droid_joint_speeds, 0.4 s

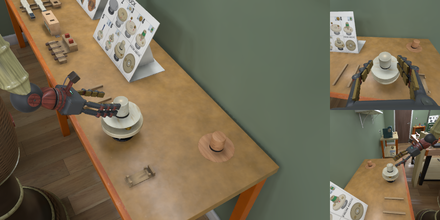R joints 49 -14 73 101 110 48 23, 489 -236 1039, 84 9 -54, 11 -99 1, 79. Torso joints 333. Camera 208 -961 1790, 41 57 -71, 84 -54 5

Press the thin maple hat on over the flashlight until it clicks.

[0.25, -0.22, -0.26, 0.34, -0.38, 0.06, 0.22, 0.35, 0.000]
